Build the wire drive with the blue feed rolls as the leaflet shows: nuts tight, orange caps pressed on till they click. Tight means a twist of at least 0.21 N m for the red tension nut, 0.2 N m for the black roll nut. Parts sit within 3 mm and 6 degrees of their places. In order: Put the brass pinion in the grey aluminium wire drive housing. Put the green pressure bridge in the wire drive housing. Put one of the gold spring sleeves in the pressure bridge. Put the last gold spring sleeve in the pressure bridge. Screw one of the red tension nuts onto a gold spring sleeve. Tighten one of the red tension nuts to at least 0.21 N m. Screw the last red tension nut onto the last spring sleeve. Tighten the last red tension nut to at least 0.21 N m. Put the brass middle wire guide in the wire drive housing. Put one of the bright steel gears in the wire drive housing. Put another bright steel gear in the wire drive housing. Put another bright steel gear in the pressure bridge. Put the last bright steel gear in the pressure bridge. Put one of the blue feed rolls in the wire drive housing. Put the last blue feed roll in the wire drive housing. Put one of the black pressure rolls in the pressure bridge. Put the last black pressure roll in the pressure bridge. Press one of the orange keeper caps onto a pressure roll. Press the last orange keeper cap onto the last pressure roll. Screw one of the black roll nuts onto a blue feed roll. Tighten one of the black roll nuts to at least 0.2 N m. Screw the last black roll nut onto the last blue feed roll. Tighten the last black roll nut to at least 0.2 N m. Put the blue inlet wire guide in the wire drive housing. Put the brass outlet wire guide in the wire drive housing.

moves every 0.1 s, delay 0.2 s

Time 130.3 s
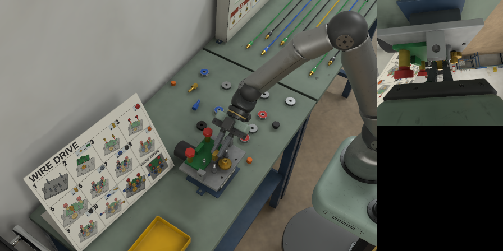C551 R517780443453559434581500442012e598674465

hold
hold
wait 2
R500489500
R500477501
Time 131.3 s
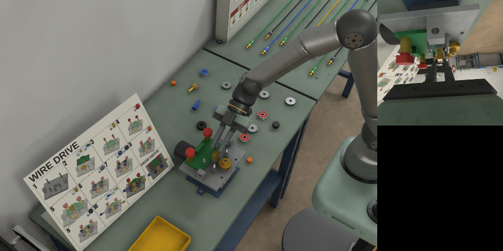C551 R518773444453560435581500442017e603671462

R530513543519500486500
R532519545521500485500
R532523545521500485500
R533525544521500486500
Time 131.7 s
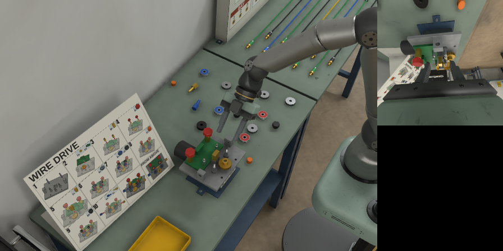C551 R528772458464579450581500442049e611667459

R532528543521500486500
R531531542520500486500
R527535539518500487500
R523536532515499489500
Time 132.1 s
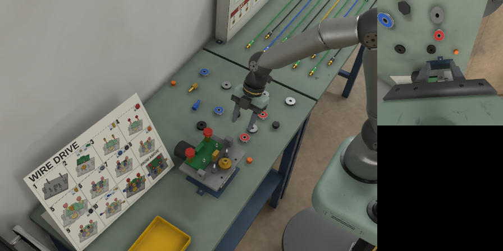C551 R543783477483596477581500441049e612667457

R515531520510499493500
R508523509505500496500
R503513503
hold
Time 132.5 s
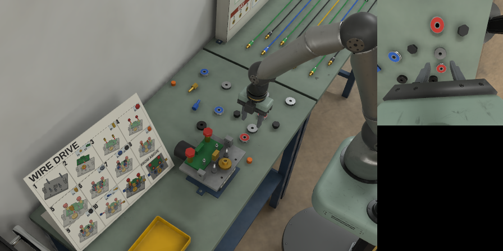C551 R552797490499600498582500442049e602671458

hold
hold
R501511500
R502521500
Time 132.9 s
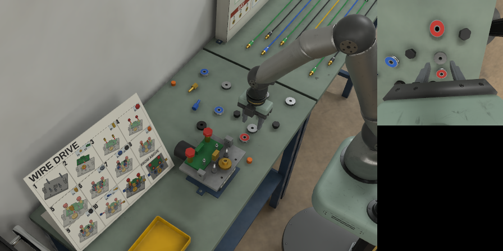C551 R553801491500600500581500442049e600672458

R501520500
R501513500
R500507500
hold
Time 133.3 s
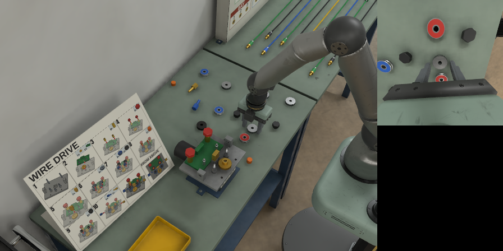C551 R553808491500600500581500442049e595675460

hold
R500500500500500500460
R500500500500500500460
R500500500500500500460
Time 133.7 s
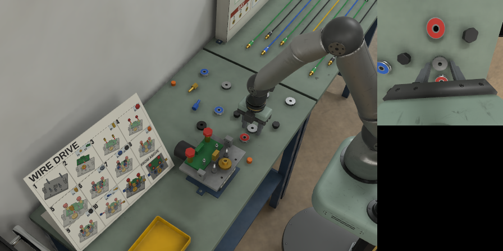C551 R553809491500600500581500442049e594676461

R501499500500500500490
R501499500500500500490
R500500500500500500490
hold
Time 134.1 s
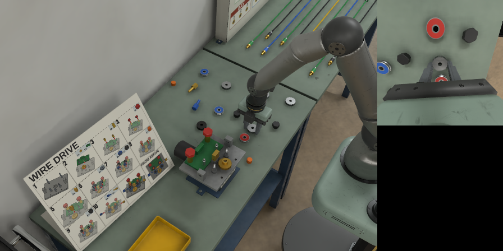C551 R554809491500600500581500442037e594676461

hold
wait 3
R500489499
R499476498
R494463491500499500500
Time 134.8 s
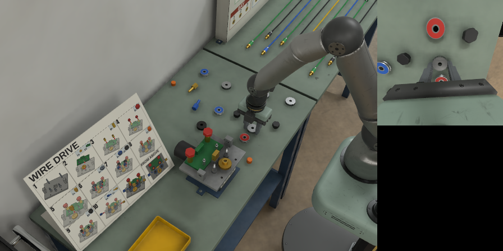C551 R553809491500600500581500442037e594676461

R488456482500498500500
R483455472500496500500
R478460465500495500500
R475466460500495500500
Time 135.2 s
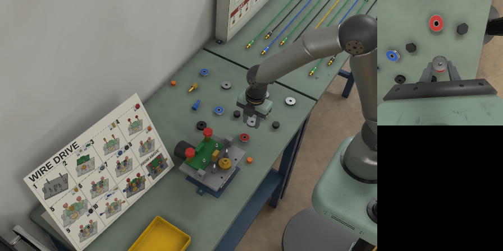C551 R551794487500600500582500443037e604670455

R473471457500495500500
R472475455500494500500
R471479454500494500500
R471482453500494500500
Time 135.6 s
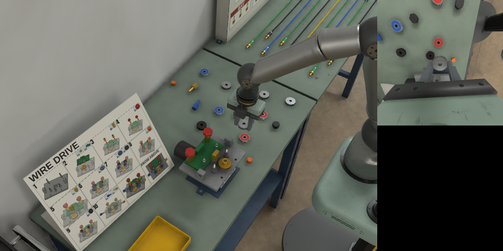C551 R540778470500600500586500450037e610667448

R470486452499494500500
R470491452499494500500
R471496453500494500500
R477505462500495500500
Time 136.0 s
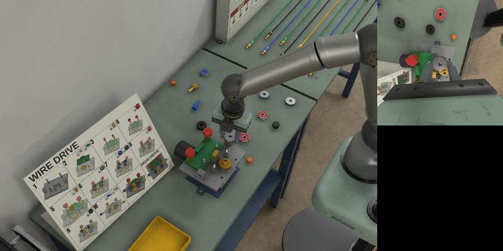C551 R527770449500600500591500458037e606668443

R484514474
R491518488499499501500
R497518496
R501511500
